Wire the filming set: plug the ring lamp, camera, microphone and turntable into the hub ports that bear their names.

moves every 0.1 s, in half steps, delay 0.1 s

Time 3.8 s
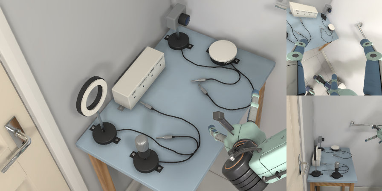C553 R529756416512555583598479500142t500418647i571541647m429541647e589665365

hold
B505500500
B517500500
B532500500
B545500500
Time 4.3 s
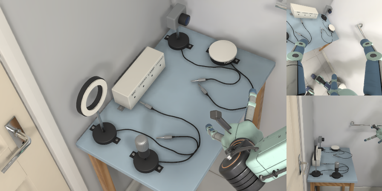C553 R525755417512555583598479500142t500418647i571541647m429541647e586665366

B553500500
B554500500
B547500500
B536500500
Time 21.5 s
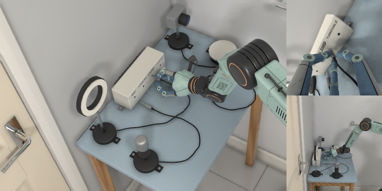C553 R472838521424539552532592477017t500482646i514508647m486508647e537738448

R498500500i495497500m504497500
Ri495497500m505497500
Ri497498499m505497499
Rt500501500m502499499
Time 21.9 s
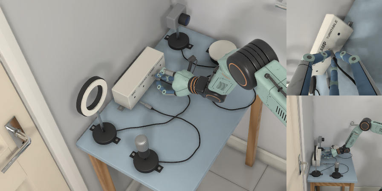C553 R472838521424539552532592477011t500481647i509505648m490505647e537738448

Rt500514494i483490488m516491489
Rt500525485i469483474m529484475
Rt500532479i463479463m536480464
Rt500528482i466480468m533481469
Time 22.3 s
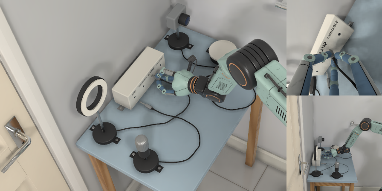C553 R472838521424539552532592477006t500484645i507505646m492505646e537738448

R498502502t500528482i466479467m533480468
R492502504t500529481i465479465m534479466
R488502507i465478464
R486502509
R483502511
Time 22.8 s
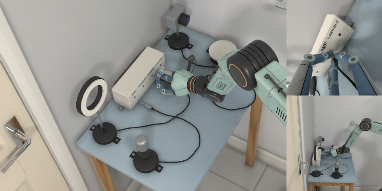C553 R471838522424539552532592477006t500485645i506505646m493505645e537738448

R479502513
R479502513
R481500511
R484500509
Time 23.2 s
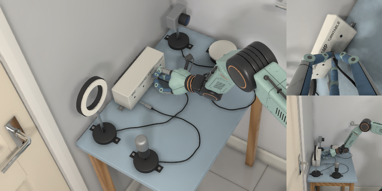C553 R469838523424539552532592477006t500485644i506506646m493506645e536740448

hold
hold
R496502502t500523487i470480472m530481473
R504502496t500518491i475483479m525484480
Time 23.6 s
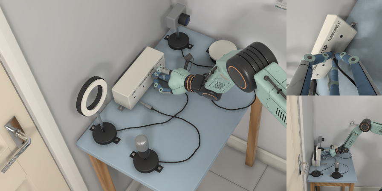C553 R469838523424539552532592477006t500486644i506506646m493506645e536740448

R506500496t500516492i478485482m522486483
Rt500513494i482489487m517489488
R502500498t500513494i483490488m516490489
Rt500512494m516491489
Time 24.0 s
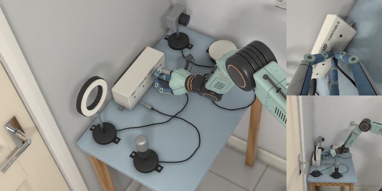C553 R470838523424539552532592478007t500483646i507505646m492505646e536739448

Rt500509496i487493492m512493493
R500500500t500503499i496497498m504498498
R498500500t500499500i501501500m499500500
R502500498t500497500i503502500m498501500
R506500494t500495499i504502499m496502499
R510494494t500493500i510505499m491505499
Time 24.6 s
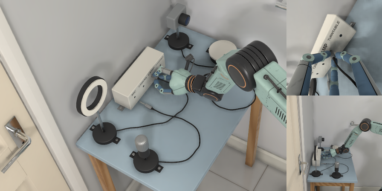C553 R470838522424539552532592477014t500480646i510507646m490506646e536739448

R512488495498500498500t500496501i508504500m492505500
R518480495t500502501m494503501
R526474493496498498500
R538470496494490496500
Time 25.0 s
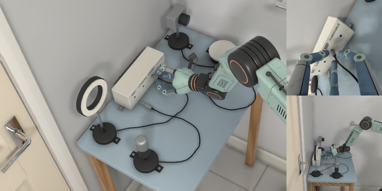C553 R474834521425541551533591476026t500478646i518511646m482511646e538732448

R546470500494478496500
R552474505494474494500
R554478505494474492500t500499500
R556480507496472490500
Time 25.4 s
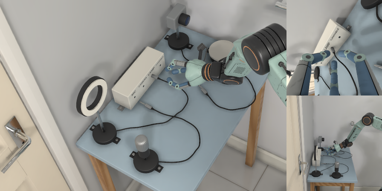C553 R483829520420546538540589478026t500479646i518511646m482511646e546727451

R558486509497472488500
R558490509497474486500
R556490509497474484500
R558494511497474482500
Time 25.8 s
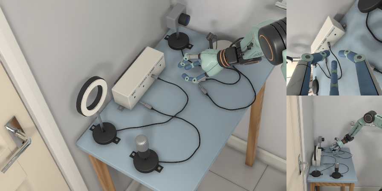C553 R497826521419555518554583486027t500478646i518511646m482511647e558724455

R558498511499476480500
R556504511499478476500
R556508511499478474500
R554516511499478472500
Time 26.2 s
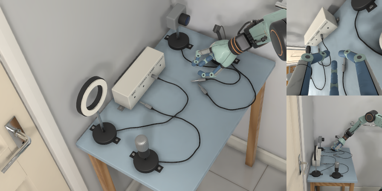C553 R509826523426567506567574495027t500478646i518511646m482511647e563724456

R550522508499480472500
R536522506501484476500
R522518503501488482500
R510512500500494490500
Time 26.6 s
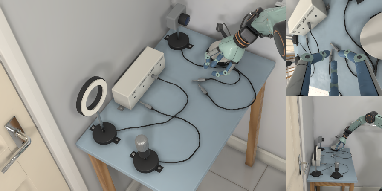C553 R518831524439579497579561505027t500478646i518511646m482511647e565727458

hold
hold
hold
R484508497500500502500
R470518497500502506500
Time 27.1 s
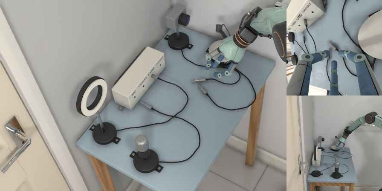C553 R519832524441581496581559506027t500478646i518511646m482511647e565728458

R466526496500504508500
R468532496500504506500
R474532497500502504500
R484528499
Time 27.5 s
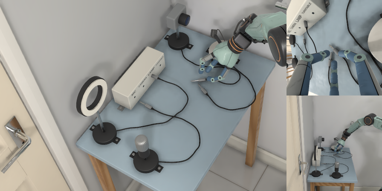C553 R512838524438578497578562504027t500478646i518511646m482511647e562734459

R492524500
R496518500t500505500i497498500m504498500
R498512500
R498508500t500505500i496498500m504498500
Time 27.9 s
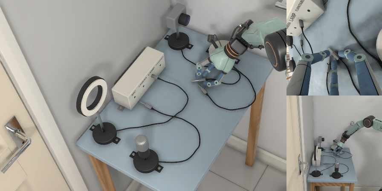C553 R510843523437578497578563504025t500479646i518511646m482510647e561737460

R500508500t500505500i496498500m504497500
R500508500t500505500i496498500m504498500
Rt500505500m504499500
Rt500505500i501502500m500502500
